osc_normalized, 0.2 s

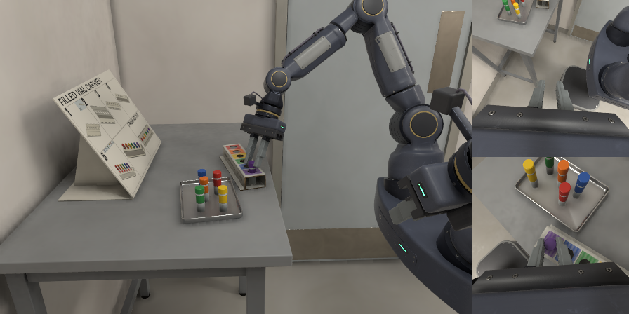R 506 -154 67, 31 39 -87, 77 -63 0, 21. L 324 318 186, 17 -65 -74, -97 -26 0, 20. Base. Camera 562 744 448, -1 -93 -38, -100 2 -2

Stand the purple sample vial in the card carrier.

[-0.001, 0.000, -0.015, 0.000, 0.000, 0.000, 0.37, 0.000, 0.000, 0.000, 0.000, 0.000, 0.000, 0.63, 0.000, 0.000, 0.000]
